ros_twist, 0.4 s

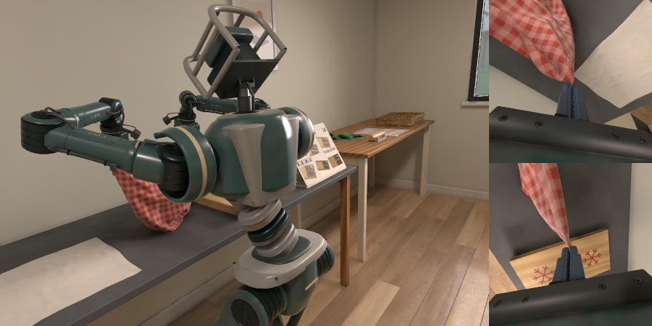R 499 -123 1085, 26 0 -97, 97 0 26, 2. L 499 181 1086, 25 -1 -97, -38 92 -11, 2. Base. Camera -569 630 1336, 68 -69 -25, -73 -68 -8

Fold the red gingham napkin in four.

right_twist: {linear: {x: 0.113, y: -0.014, z: 0.060}, angular: {x: -0.02, y: -0.18, z: 0.00}}
right_gripper: {position: 0.000}
left_twist: {linear: {x: 0.112, y: -0.004, z: 0.060}, angular: {x: -0.21, y: -0.17, z: 0.59}}
left_gripper: {position: 0.000}
cmd_vel: {linear: {x: 0.000, y: 0.000}, angular: {z: 0.000}}
